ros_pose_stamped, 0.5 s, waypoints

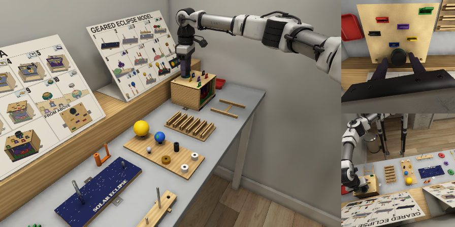R 884 -203 888, 1 1 -100, -36 93 0, 56. Base. Camera 281 491 1260, 60 -58 -55, -71 -70 -4
pose: {position: {x: 0.8838, y: -0.2033, z: 0.8885}, orientation: {x: -0.182, y: 0.983, z: 0.002, w: 0.004}}
gripper: {position: 0.0565}
base: {forward: 0.0000, left: 0.0000, turn_left: 0.000}

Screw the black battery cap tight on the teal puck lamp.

pose: {position: {x: 0.8766, y: -0.2045, z: 0.9142}, orientation: {x: -0.185, y: 0.983, z: 0.001, w: 0.003}}
base: {forward: -0.0002, left: 0.0001, turn_left: 0.000}
